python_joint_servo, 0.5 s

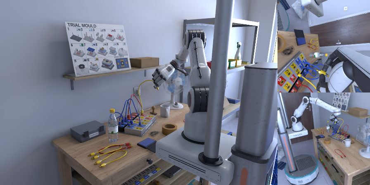R joints 50 37 77 -94 -119 40, 570 -304 305, 62 23 -75, -33 94 2, 2, tips 27 47 155, 27 77 156, 9 64 88, -15 62 79, -32 60 72. Torso joints 554. Base. Camera -325 842 641, 65 -71 -25, -74 -68 0
arm.servo_j([0.870, 0.641, 1.348, -1.635, -2.079, 0.694])
arm.gripper.move(0.002)
arm.move_thumb(0.027, 0.047, 0.155)
arm.move_index(0.027, 0.077, 0.156)
arm.move_middle(0.009, 0.064, 0.088)
arm.move_ring(-0.015, 0.062, 0.079)
arm.move_little(-0.032, 0.060, 0.072)
torso.move(0.554)
base.move(0.000, 0.000, 0.000)

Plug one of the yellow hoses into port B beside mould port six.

arm.servo_j([0.870, 0.641, 1.348, -1.634, -2.079, 0.693])
arm.gripper.move(0.000)
arm.move_thumb(0.029, 0.063, 0.148)
arm.move_index(0.029, 0.063, 0.148)
arm.move_ring(-0.015, 0.062, 0.078)
arm.move_little(-0.031, 0.060, 0.072)
